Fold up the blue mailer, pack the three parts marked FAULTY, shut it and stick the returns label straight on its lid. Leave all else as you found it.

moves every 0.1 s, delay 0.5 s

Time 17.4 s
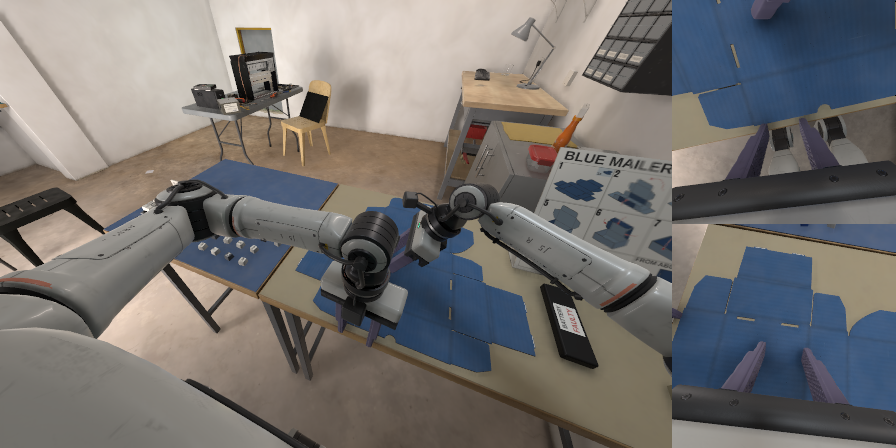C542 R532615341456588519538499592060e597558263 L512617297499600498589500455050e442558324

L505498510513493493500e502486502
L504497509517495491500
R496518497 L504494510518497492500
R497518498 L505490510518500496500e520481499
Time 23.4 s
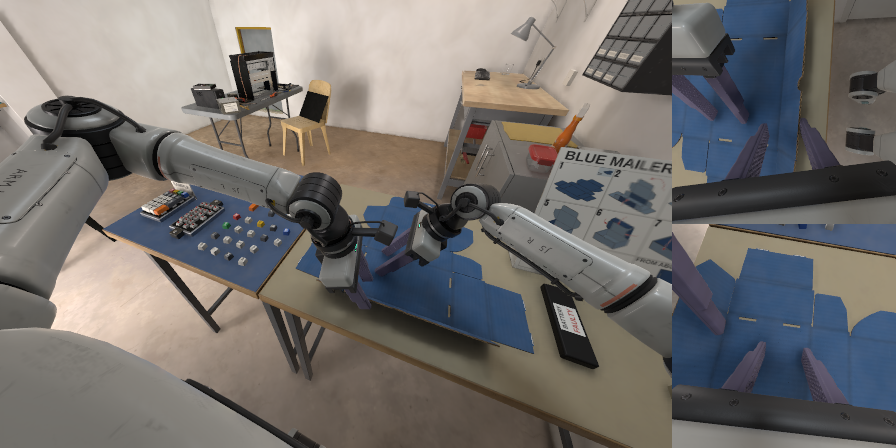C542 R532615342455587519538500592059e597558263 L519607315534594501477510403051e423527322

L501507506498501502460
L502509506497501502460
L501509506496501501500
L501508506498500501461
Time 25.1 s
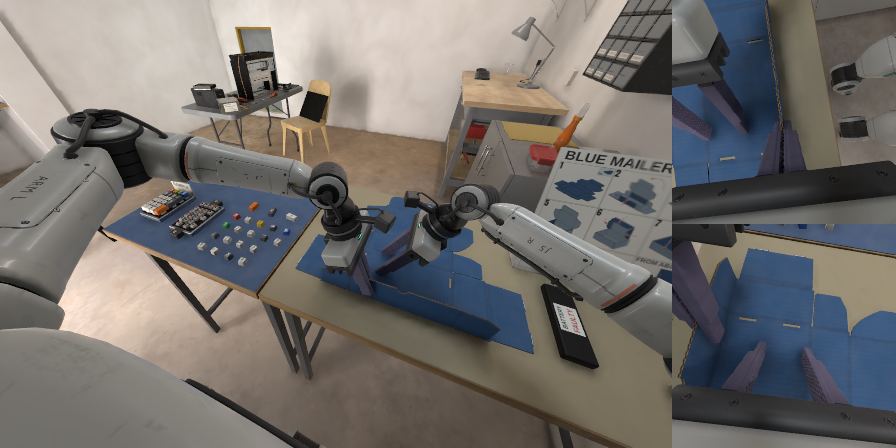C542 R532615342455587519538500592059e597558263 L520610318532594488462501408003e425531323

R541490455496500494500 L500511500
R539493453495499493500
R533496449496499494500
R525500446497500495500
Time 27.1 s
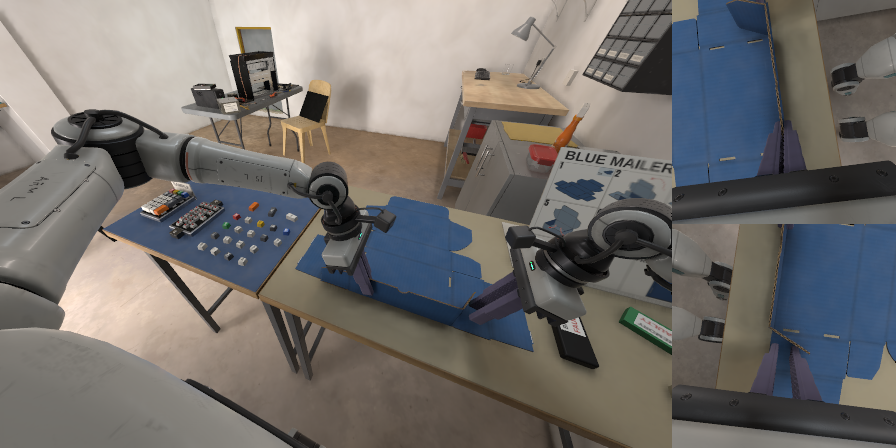C542 R571608306476597509538501593019e624550235 L520610318532594488462501407003e425531323

R486501494
hold
hold
hold
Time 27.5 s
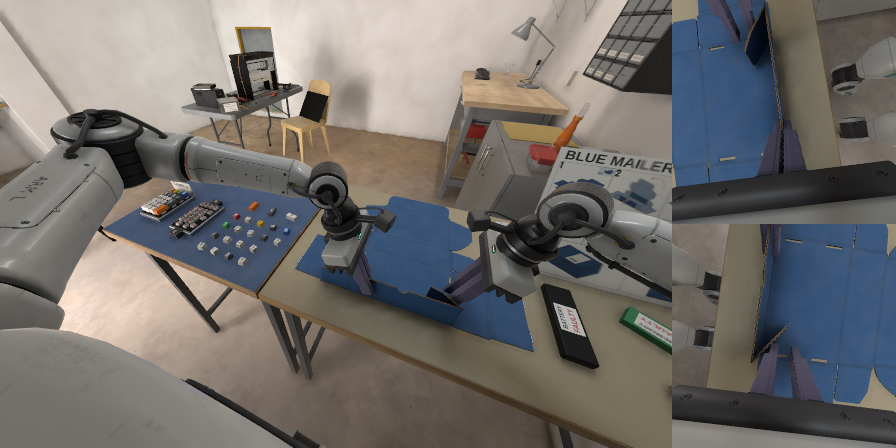C542 R561608313477597509538500592019e618550245 L520610318532594488462501407003e425531323

R505484505499500500500
R515469512498500499500
R529474520498500497500
R539490523497500494500
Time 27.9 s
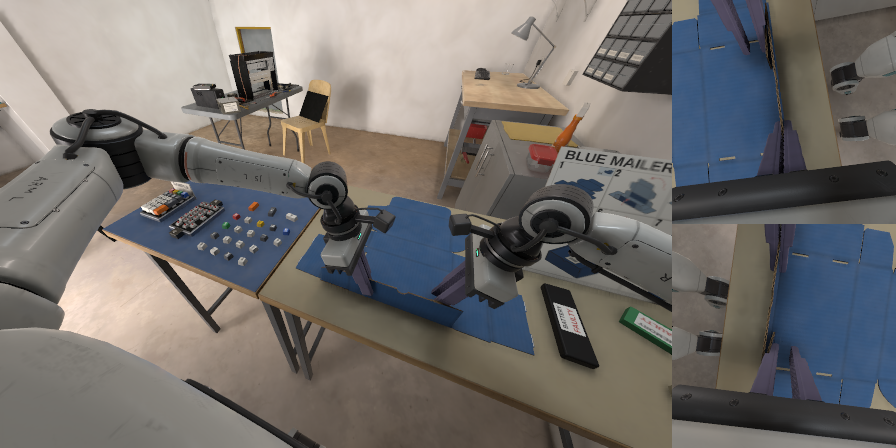C542 R555608311478597510539499592019e617550246 L520610318532594488461501408003e425531323

R545502525497499493500
R548510524497498492500
R549517522497497492500
R549521520498496492500
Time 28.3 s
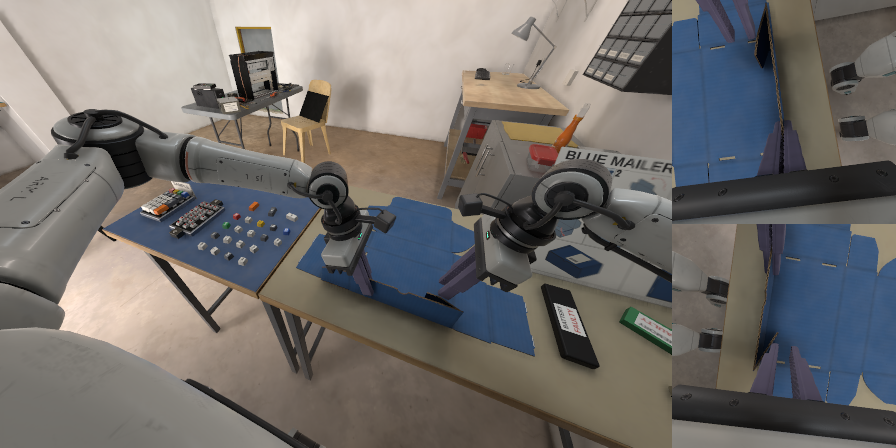C542 R558601313478597509539500592019e617546248 L520610318532594487461501408003e425531323

R546523518498495493500
R541524517498496493500
R529525512499497494500
R516524508
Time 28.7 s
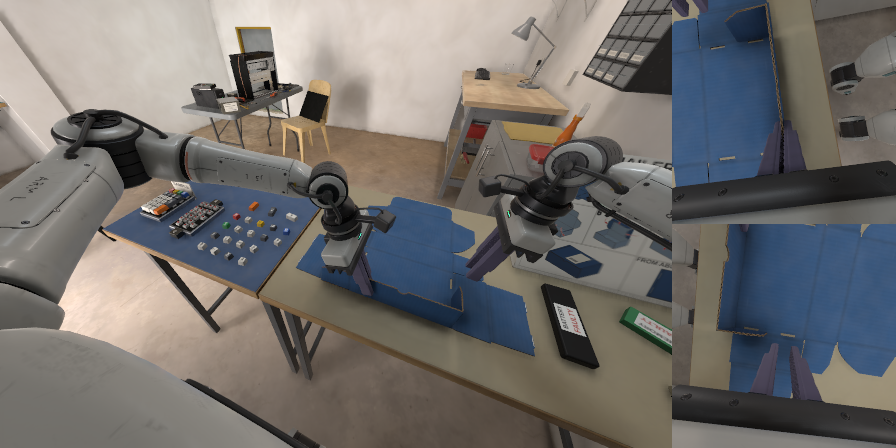C542 R579601324489599504537501593019e614543252 L520610318532594487461501408003e425531323

R508516505501499498500
hold
hold
hold
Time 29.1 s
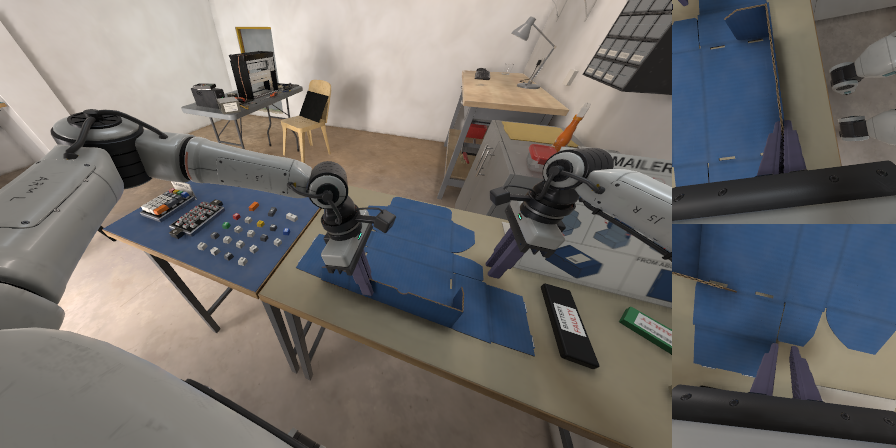C542 R597611332498600499531501595019e609543257 L520610318532594487461501408003e425531323

hold
hold
R501502502
hold
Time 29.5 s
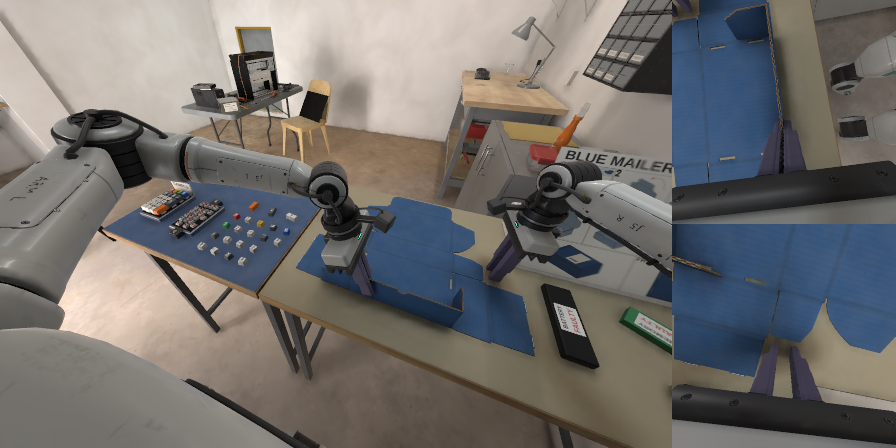C542 R600616333500600500529500596019e607546258 L520610318532594487461501408003e425531323

hold
hold
R498504501 L500511500499500501500
R496506501499501500500 L500511500499501501500
R496505501 L500511500500502501500
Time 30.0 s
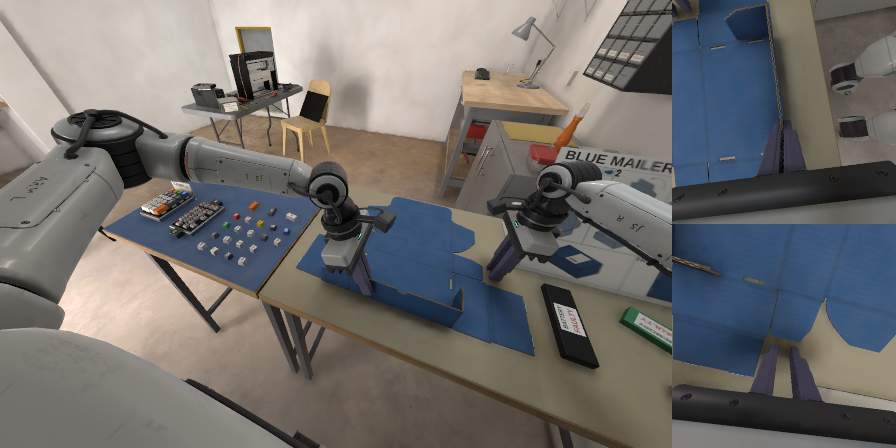C542 R600616333500600500529500596019e607546258 L520610318532594487461501408003e425531323

R496503502 L499511500500503500500
R495503503
R494503503 L500511500499503501500
R496502503507499499500
R496500503514499497500 L500511500
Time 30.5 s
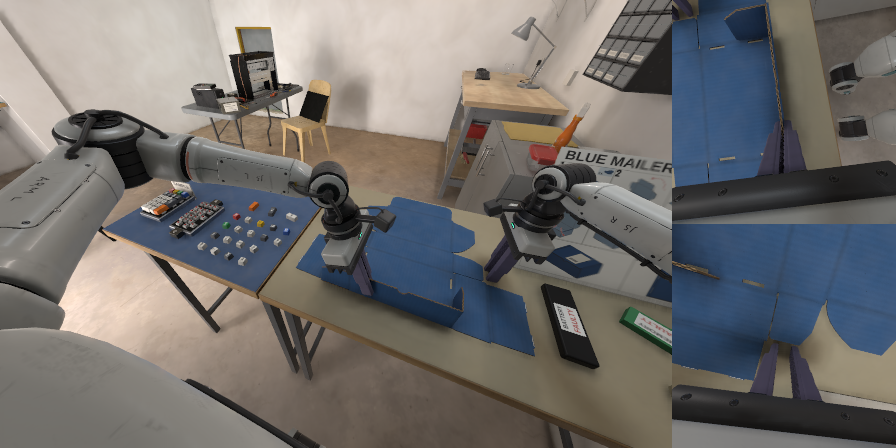C542 R599617333500600500530500595019e606546259 L520610318532594487461500408003e425531324

R496499503516499496500
R495499502514499497500
R494500502510505502500
R493500501505512507500
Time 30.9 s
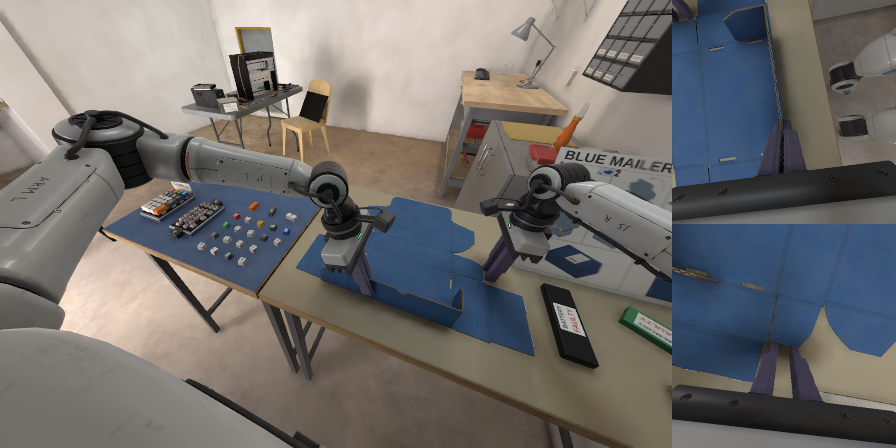C542 R598617334502600500531499595020e605546260 L520610318532594486460500408003e425532324

R494500501502512513500
R494498501503509518500 L499511500500502501500
R493495502508507517500 L499511500500501501500
R492492502512504513500
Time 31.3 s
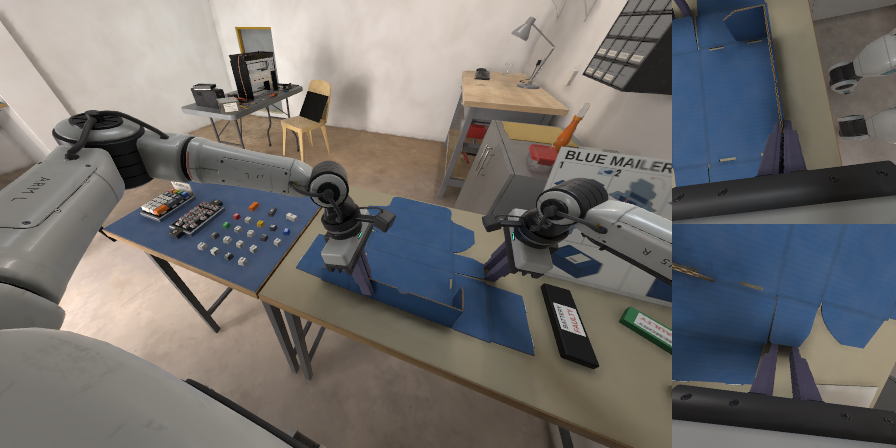C542 R598616334509597522531476592020e615547249 L520610318532594486460500408003e425532324

R489490504511500509500 L500511500500500501500e503500501
R485488506507496506500 L500511500500499501500
R480489508500494504500 L500511500499499501500
R477490510494493503500 L500511500499499501500
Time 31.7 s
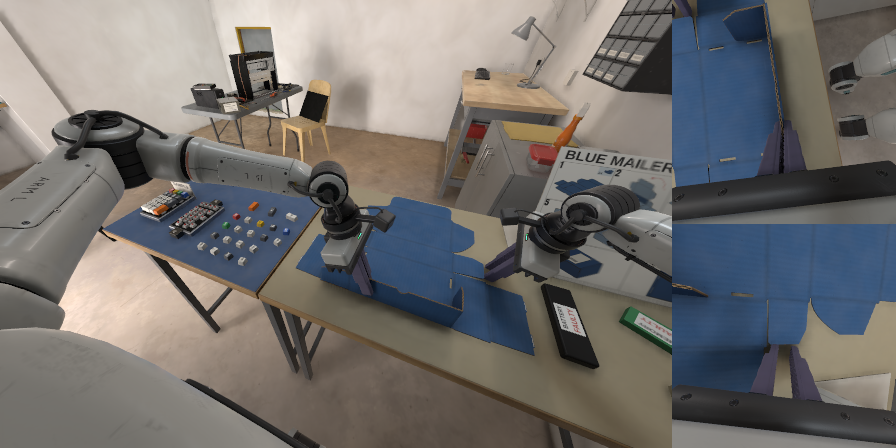C542 R598615333497597526548479585019e619549244 L520610318532594487460500408003e425532324

R478489511490492503500
R480488512489492503500
R478491512491494501500
R476496511492497499500
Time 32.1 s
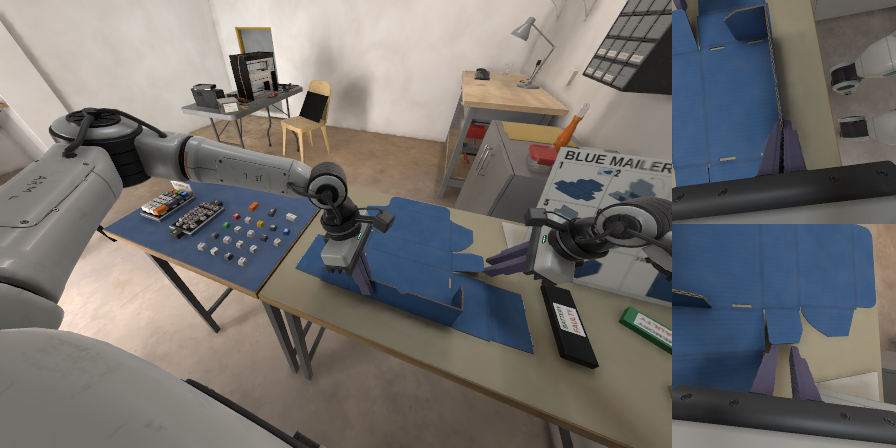C542 R596611334486591540553473581019e623551235 L520610318532594487461501408003e425531324

R474504512490498498500
R473511513489498498500
R475519512492499496500
R481524509495500495500
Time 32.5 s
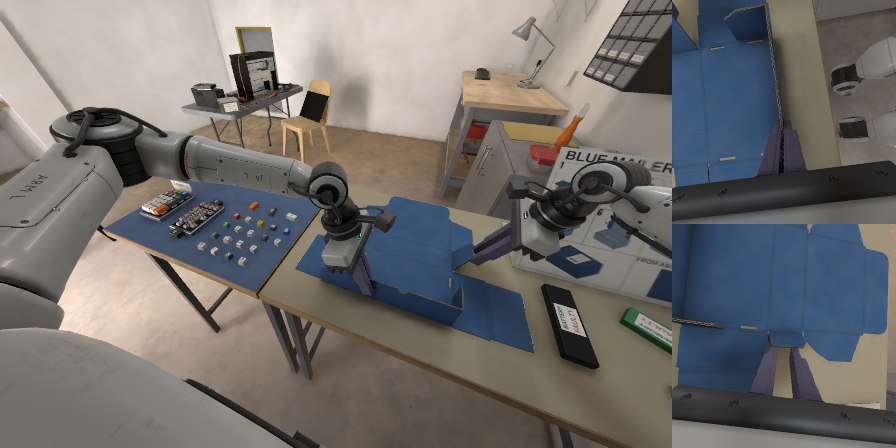C542 R585605339478594524543487589020e616548248 L520610318532594488462501407003e425531323

R489523506498500495500
R495518504499500497500
R499511502
hold
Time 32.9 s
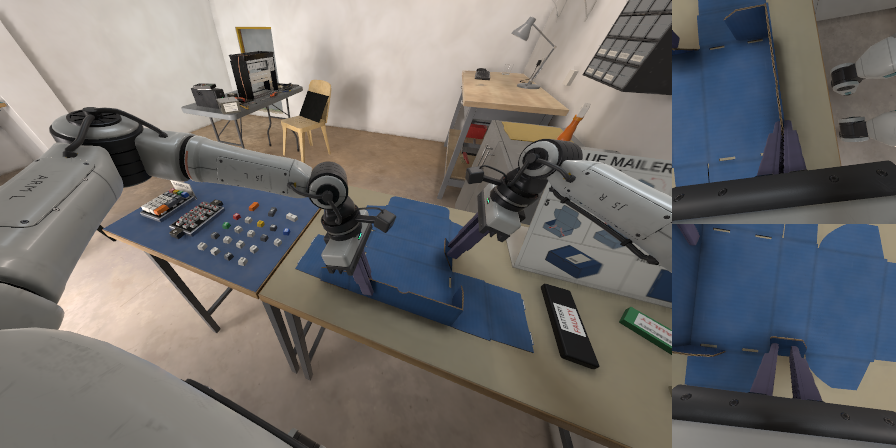C542 R574607344480598509540499592020e602545262 L520610318532594488462501407003e426531323

hold
R502486501500500499540
R503470501499500498540
R506463500499500498540
